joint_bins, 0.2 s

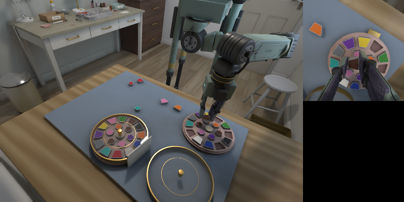R joints -86 101 76 116 74 97 127, 603 188 856, 0 0 -100, -35 94 0, 24. Torso joints 551. Base. Camera 1068 176 1257, -68 -32 -66, -47 88 7

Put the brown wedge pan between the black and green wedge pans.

118 123 131 108 135 132 176 40 129 128 128 128
